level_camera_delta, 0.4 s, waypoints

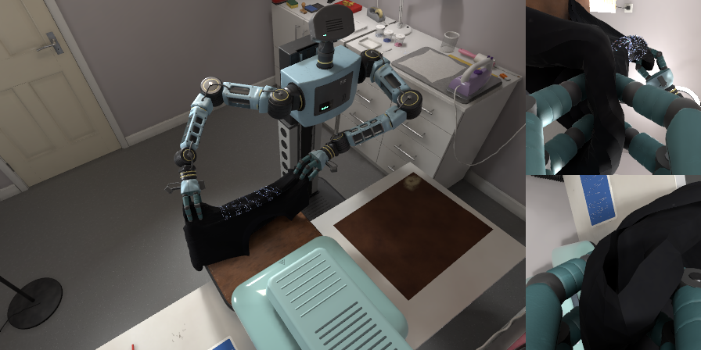R -319 991 702, 15 57 -81, -11 82 56, 1, tips 18 -5 132, 19 12 132, -19 10 132, -19 -6 132. L 69 1006 892, -80 19 -57, -15 -98 -11, 0, tips 18 0 128, 19 -16 129, -19 -18 130, -19 0 128. Camera 1991, -6 74 67, 100 7 0

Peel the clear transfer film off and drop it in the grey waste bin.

R490419516504498500499t500526483i500463475m500464475r500535474 L490413516500500500499t500485491i500528485m500529484r500475482
